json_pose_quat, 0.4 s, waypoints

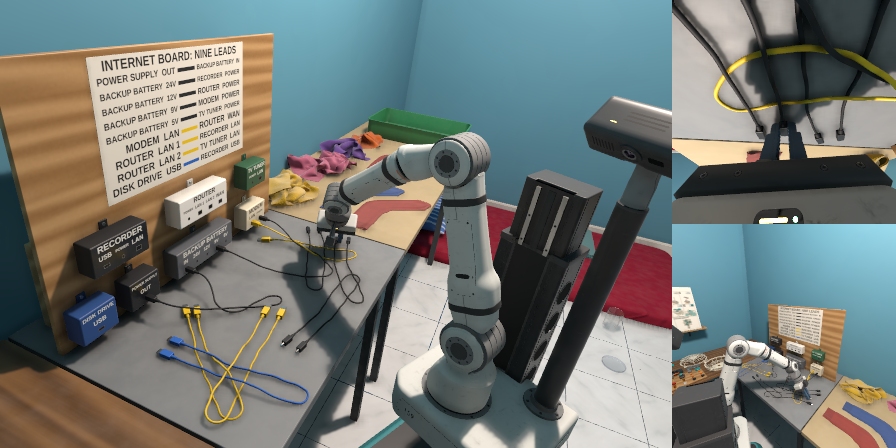R 15 -520 779, -40 -37 -84, 69 -73 0, 11. Base. Camera 833 341 1457, -61 -64 -47, -76 64 10
{"arm": {"position": [0.015, -0.520, 0.779], "rotation": [0.102, 0.892, 0.354, -0.263], "gripper": 0.011}, "base": [0.000, 0.000, 0.000]}

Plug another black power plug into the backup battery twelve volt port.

{"arm": {"position": [0.058, -0.521, 0.816], "rotation": [0.123, 0.861, 0.423, -0.254], "gripper": 0.000}}
